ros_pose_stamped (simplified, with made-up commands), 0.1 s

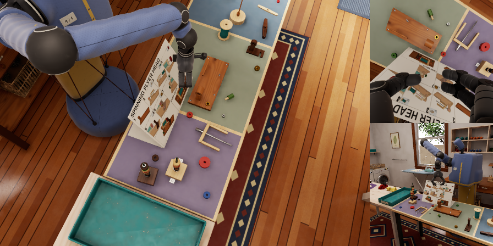R 668 93 270, 0 -1 -100, 66 -75 0, 42, tips 0 -33 159, 15 32 160, -15 32 160. Base. Camera 1058 -457 1430, -20 30 -93, 78 62 3
pose: {position: {x: 0.6680, y: 0.0933, z: 0.2699}, orientation: {x: 0.937, y: 0.350, z: 0.000, w: 0.003}}
gripper: {position: 0.0422}
thumb: {thumb_x: 0.0000, thumb_y: -0.0328, thumb_z: 0.1586}
index: {index_x: 0.0152, index_y: 0.0317, index_z: 0.1603}
middle: {middle_x: -0.0152, middle_y: 0.0320, middle_z: 0.1602}
base: {forward: 0.0000, left: 0.0000, turn_left: 0.000}

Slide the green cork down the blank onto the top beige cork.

pose: {position: {x: 0.6470, y: 0.1378, z: 0.2459}, orientation: {x: 0.910, y: 0.415, z: 0.001, w: -0.002}}
gripper: {position: 0.0425}
thumb: {thumb_x: 0.0000, thumb_y: -0.0329, thumb_z: 0.1592}
index: {index_x: 0.0152, index_y: 0.0323, index_z: 0.1604}
middle: {middle_x: -0.0152, middle_y: 0.0324, middle_z: 0.1604}
